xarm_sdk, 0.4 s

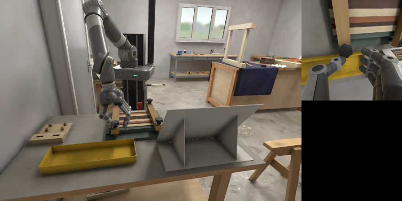R 620 126 964, -2 16 -99, -26 95 16, 41, tips 0 -29 174, 30 35 178, 0 35 178, -30 35 178. Base. Camera 1248 398 1353, -91 -16 -37, -18 98 3
arm.set_servo_cartesian([619.6, 125.9, 963.9, 170.9, 1.3, -165.1])
arm.set_gripper_position(228)
arm.move_thumb(0.0, -28.9, 174.3)
arm.move_index(30.3, 35.1, 177.6)
arm.move_middle(0.0, 35.2, 178.1)
arm.move_ring(-30.3, 35.3, 177.8)
base.move(0.0, 0.0, 0.0)

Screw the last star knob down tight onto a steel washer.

arm.set_servo_cartesian([599.1, 103.8, 957.2, 177.4, 0.1, -164.3])
arm.set_gripper_position(314)
arm.move_thumb(0.0, -42.9, 176.2)
arm.move_index(30.3, 35.2, 177.6)
arm.move_middle(0.0, 35.1, 178.1)
arm.move_ring(-30.3, 34.9, 177.7)
base.move(-0.8, 0.0, -0.1)
